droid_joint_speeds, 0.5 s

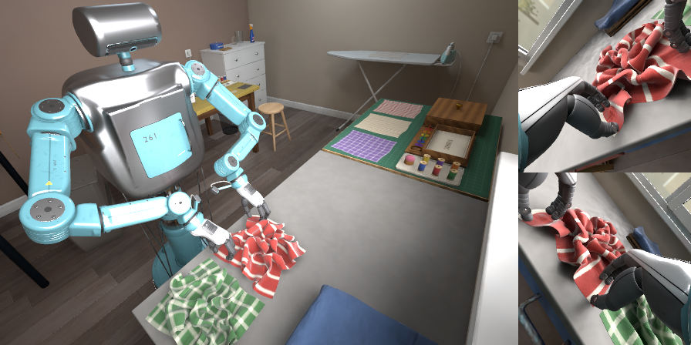R joints 69 34 -101 103 20 -57 77, 476 -90 797, 2 1 -100, 95 30 2, 35, tips 15 22 124, 21 72 126, 4 72 126. L joints 47 26 -77 104 7 -85 84, 462 92 797, 2 0 -100, -99 -17 -2, 35, tips 15 -22 124, 21 -72 126, 4 -72 125. Torso joints 322. Base. Camera 922 -371 1461, -55 60 -58, 77 63 -7

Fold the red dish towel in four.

[-0.02, -0.01, 0.00, -0.03, -0.01, 0.02, 0.00, 0.67, 0.000, 0.004, 0.001, 0.000, -0.005, 0.001, 0.000, -0.004, 0.000, -0.01, -0.01, 0.00, -0.03, -0.01, 0.02, 0.00, 0.72, 0.001, -0.019, -0.002, 0.000, 0.012, -0.002, 0.000, 0.003, 0.000, 0.000, 0.000, 0.000, 0.000]
